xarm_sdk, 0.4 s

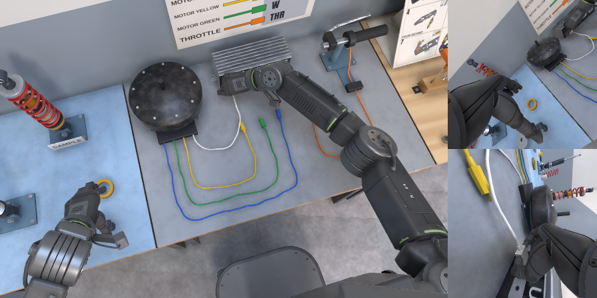R 712 -21 804, 57 4 -82, -3 100 3, 9, tips 16 23 90, 15 53 91, 5 37 55, -9 35 49, -18 34 45. L 391 347 1003, 0 0 -100, -100 0 0, 81, tips 13 10 103, 18 -89 104, 3 -90 105, -11 -90 102, -24 -88 86. Base. Camera 215 116 1678, 33 -7 -94, -28 -96 -3
right.set_servo_cartesian([711.9, -20.6, 804.2, 178.0, 34.9, -179.2])
right.set_gripper_position(98)
right.move_thumb(15.7, 23.4, 90.4)
right.move_index(15.3, 53.5, 91.2)
right.move_middle(5.4, 37.2, 55.2)
right.move_ring(-8.6, 35.4, 49.1)
right.move_little(-18.0, 34.3, 44.6)
left.set_servo_cartesian([391.1, 346.8, 1003.3, 179.9, 0.0, -90.0])
left.set_gripper_position(850)
left.move_thumb(12.6, 10.3, 103.3)
left.move_index(17.7, -89.1, 104.2)
left.move_middle(3.4, -89.6, 105.2)
left.move_ring(-10.5, -90.1, 102.1)
left.move_little(-23.7, -87.9, 85.7)
base.move(0.0, 0.0, 0.0)

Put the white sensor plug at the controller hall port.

right.set_servo_cartesian([718.1, -21.7, 803.8, 178.0, 34.9, -179.2])
right.set_gripper_position(0)
right.move_thumb(17.3, 45.9, 77.9)
right.move_index(19.3, 32.5, 77.2)
right.move_middle(5.4, 37.3, 53.8)
right.move_ring(-8.6, 35.8, 47.2)
right.move_little(-18.1, 34.7, 43.2)
left.set_servo_cartesian([391.5, 346.9, 1003.1, 179.8, 0.0, -90.0])
base.move(-0.1, 0.0, 0.0)
